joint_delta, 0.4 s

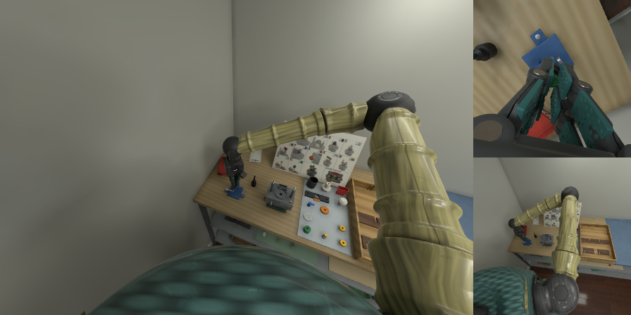R joints 100 24 65 115 -91 -67 -111, 600 39 1003, 0 -1 -100, -34 94 -1, 9. Torso joints 809. Base. Head 3 46. Camera 131 4 1658, 69 3 -72, 5 -100 0

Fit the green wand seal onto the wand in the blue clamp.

R497498497498496504501491 B500500500
